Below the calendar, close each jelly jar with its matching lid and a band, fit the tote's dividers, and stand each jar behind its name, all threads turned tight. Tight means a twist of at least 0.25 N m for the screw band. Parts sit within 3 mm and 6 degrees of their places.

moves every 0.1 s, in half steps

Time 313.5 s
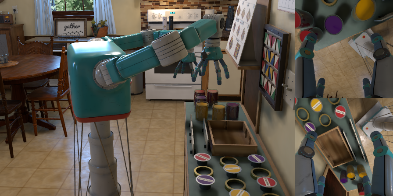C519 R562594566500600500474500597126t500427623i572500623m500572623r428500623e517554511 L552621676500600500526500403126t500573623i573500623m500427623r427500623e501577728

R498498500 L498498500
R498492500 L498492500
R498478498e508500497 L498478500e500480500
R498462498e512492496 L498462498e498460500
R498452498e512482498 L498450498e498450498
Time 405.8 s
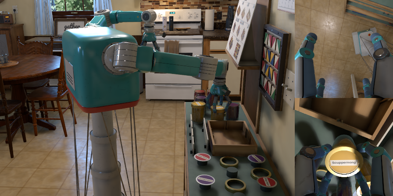C519 R585652630501600501418500557066t500460623i540500623m500539623r461500623e555583565 L503600720501600500581499441126t500573623i573500623m500427623r427500623e436551748

R498522496498594502500
R498522496500592504500
R498522496500594504500
R498522496498590502500
R502498500500484500500
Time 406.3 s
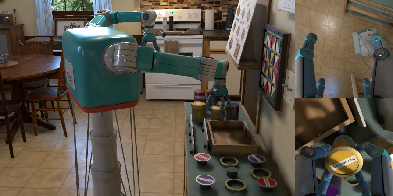C519 R585652630501600500488500599066t500460623i540500623m500539623r461500623e555584566 L503600720501600500581499441126t500573623i573500623m500427623r427500623e436551748

hold
hold
hold
R498502500
Rt500515497i479500495m500480495r520500495
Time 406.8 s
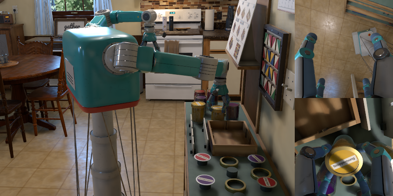C519 R586652630501600500465500594067t500459623i541500623m500540623r460500623e555583565 L503600720501600500581499441126t500573623i573500623m500427623r427500623e436551748

Rt500505499i493500499m500493499r507500499
Rt500499500i501500500m500501500r499500500
Rt500498500i502500500m500502500r498500500
Rt500497500i503500500m500503500r497500500
Rt500496500i504500500m500504500r496500500
Rt500494500i506500500m500507500r493500500
Rt500496500i504500500m500505500
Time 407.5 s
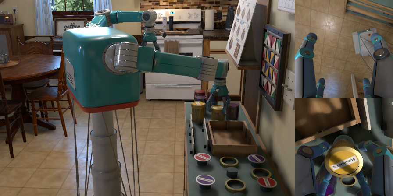C519 R585652630501600500465500594079t500453623i546500623m500545623r455500623e555584565 L503600720500600500581499441126t500573623i573500623m500427623r427500623e436551748

Rr496500500
hold
R498494498
R498480498
R498462500500496498500
R502446504504478490500
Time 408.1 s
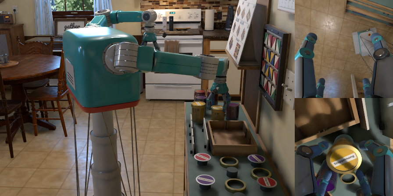C519 R586648630501600500464500593081t500452623i548500623m500547623r452500623e555582565 L503600720500600500581499441126t500573623i573500623m500427623r427500623e436551748

R506438510507460480500t500496500i504500500m500505500r496500500
R517448521507450474500
R529466533503444470500
R547486543501440466500
R561502544499442466500
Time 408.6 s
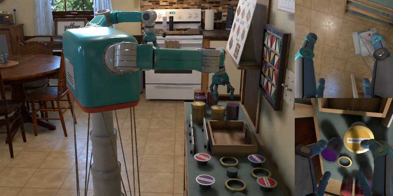C519 R593638637523597510426511567090t500448623i551500623m500551623r449500623e556575564 L503600720501600500581499441126t500573623i573500623m500427623r427500623e436551748

R563512536497450470500
R555516526495462474500
R541512519497474482500
R526508513498484488500
R512504506500492492500
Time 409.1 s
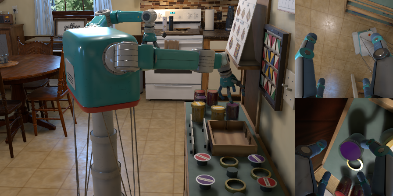C519 R607641645538591517413529539090t500448623i551500623m500552623r449500623e553578573 L503600720500600500581499441126t500573623i573500623m500427623r427500623e436551748

hold
hold
R498496498
R498498498t500504500i497500500m500496500r504500500
R496512500t500506500i493500500m500493500r507500500
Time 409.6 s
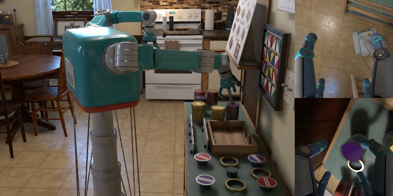C519 R607642645539590518413530538087t500450623i550500623m500550623r450500623e553578573 L503600720500600500581499441126t500573623i573500623m500427623r427500623e436551748

R494528500t500503500i497500500m500496500r503500500
R494542500t500505500i493500500m500493500r507500500
R496548500t500499500i501500500m500501500r499500500
R498546498t500499500
R500538498500500500500
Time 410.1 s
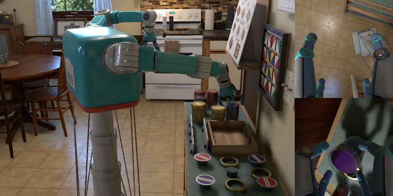C519 R607654645539591517413530538081t500453623i547500623m500547623r453500623e551585575 L503600720500600500581499441126t500573623i573500623m500427623r427500623e436551748

R498528498
R498516500
R498506500
hold
hold
Rt500504500i495500500m500495500r505500500
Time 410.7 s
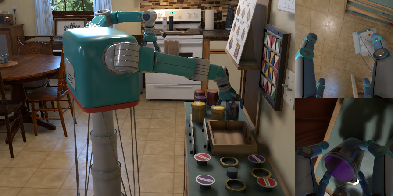C519 R607658645539591517413530538082t500452623i548500623m500548623r453500623e549588577 L503600720500600500581499441126t500573623i573500623m500427623r427500623e436551748

Rt500505500
Rt500505500i495500500m500495500r505500500
Rt500505500i495500500m500495500r505500500
Rt500505500i495500500m500495500r505500500
Rt500505500i495500500m500495500r505500500
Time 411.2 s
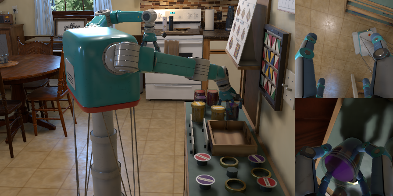C519 R607658645539591517413530538068t500459623i541500623m500541623r460500623e549588577 L503600720500600500581499441126t500573623i573500623m500427623r427500623e436551748

Rt500505500i495500500m500495500r505500500
Rt500501500i499500500m500499500r501500500
Rt500509498i487500498m500487498r513500498
Rt500518495i475500493m500474493r526500493
Rt500525492i466500487m500466487r534500487
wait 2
R498482492
